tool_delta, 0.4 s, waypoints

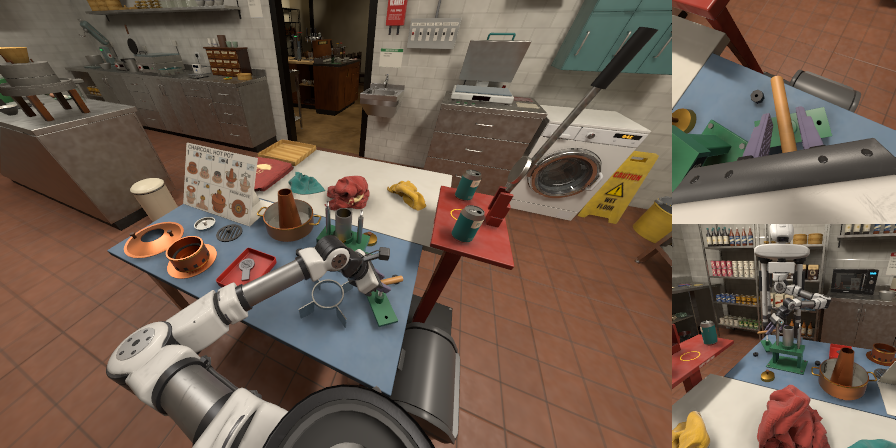R 135 550 376, 64 75 16, 24 0 -97, 34. Base. Head 7 41. Camera 672, 0 66 76, 100 0 0

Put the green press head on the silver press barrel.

R500501506500500500474 B500500500
